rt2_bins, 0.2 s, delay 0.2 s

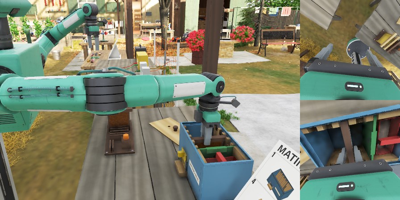R 762 -314 142, -1 0 -100, -8 -100 0, 25. L 382 461 381, 0 0 -100, 34 -94 0, 110. Base. Camera 410 -1004 576, 20 92 -35, 98 -21 -1

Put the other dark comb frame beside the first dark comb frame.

0 126 131 148 128 128 128 197 128 128 128 128 128 128 0 128 128 128
